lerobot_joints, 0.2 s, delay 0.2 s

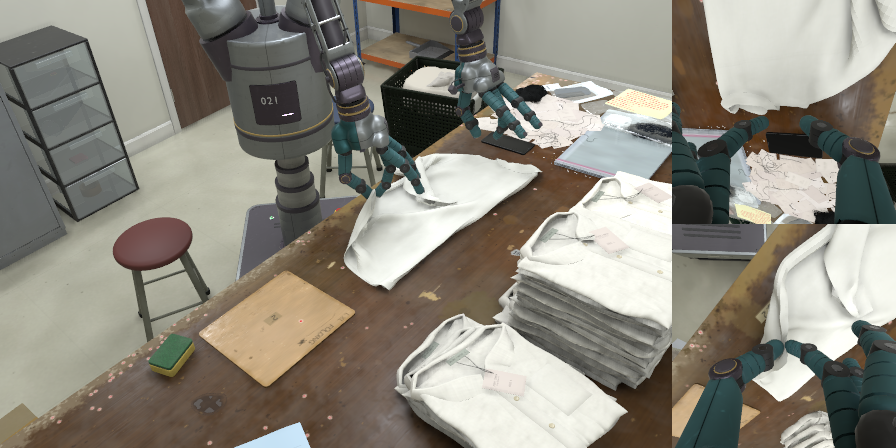R joints -51 71 -21 95 24 24 -71, 553 281 883, 2 13 -99, -1 99 13, 0, tips 0 -15 232, 37 124 232, 0 13 236, -37 124 232. L joints 56 32 -17 131 -32 -17 3, 257 658 863, 20 17 -97, -74 -62 -26, 53, tips 0 42 232, 37 -164 207, 0 -39 235, -37 -164 207. Torso joints 227. Camera 1999 246 1851, -80 -4 -60, 2 99 -10
{"right_j1.pos": -50.6, "right_j2.pos": 71.2, "right_j3.pos": -20.5, "right_j4.pos": 95.5, "right_j5.pos": 23.7, "right_j6.pos": 24.1, "right_j7.pos": -70.8, "right_grip.pos": 0, "right_thumb_x.pos": 0.0, "right_thumb_y.pos": -15.0, "right_thumb_z.pos": 231.9, "right_index_x.pos": 36.8, "right_index_y.pos": 124.1, "right_index_z.pos": 231.9, "right_middle_x.pos": 0.0, "right_middle_y.pos": 12.6, "right_middle_z.pos": 235.8, "right_ring_x.pos": -36.8, "right_ring_y.pos": 124.3, "right_ring_z.pos": 231.8, "left_j1.pos": 55.5, "left_j2.pos": 32.3, "left_j3.pos": -16.9, "left_j4.pos": 131.2, "left_j5.pos": -31.6, "left_j6.pos": -17.1, "left_j7.pos": 3.1, "left_grip.pos": 26, "left_thumb_x.pos": 0.0, "left_thumb_y.pos": 42.5, "left_thumb_z.pos": 232.2, "left_index_x.pos": 36.8, "left_index_y.pos": -163.8, "left_index_z.pos": 206.6, "left_middle_x.pos": 0.0, "left_middle_y.pos": -39.1, "left_middle_z.pos": 234.7, "left_ring_x.pos": -36.8, "left_ring_y.pos": -163.8, "left_ring_z.pos": 206.8, "t1.pos": 227.2}

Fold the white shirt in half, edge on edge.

{"right_j1.pos": -49.9, "right_j2.pos": 68.0, "right_j3.pos": -19.8, "right_j4.pos": 95.3, "right_j5.pos": 23.1, "right_j6.pos": 25.9, "right_j7.pos": -70.9, "right_grip.pos": 0, "right_thumb_x.pos": 0.0, "right_thumb_y.pos": 7.5, "right_thumb_z.pos": 221.4, "right_index_x.pos": 36.9, "right_index_y.pos": 123.8, "right_index_z.pos": 232.0, "right_middle_x.pos": 0.0, "right_middle_y.pos": -24.4, "right_middle_z.pos": 216.5, "right_ring_x.pos": -36.9, "right_ring_y.pos": 124.1, "right_ring_z.pos": 231.9, "left_j1.pos": 55.5, "left_j2.pos": 32.3, "left_j3.pos": -17.0, "left_j4.pos": 131.2, "left_j5.pos": -31.5, "left_j6.pos": -17.2, "left_j7.pos": 3.0, "left_grip.pos": 26, "left_thumb_x.pos": 0.0, "left_thumb_y.pos": 42.7, "left_thumb_z.pos": 232.1, "left_index_x.pos": 36.9, "left_index_y.pos": -163.5, "left_index_z.pos": 206.2, "left_middle_x.pos": 0.0, "left_middle_y.pos": -39.4, "left_middle_z.pos": 234.8, "left_ring_x.pos": -36.9, "left_ring_y.pos": -164.6, "left_ring_z.pos": 206.0, "t1.pos": 227.2}
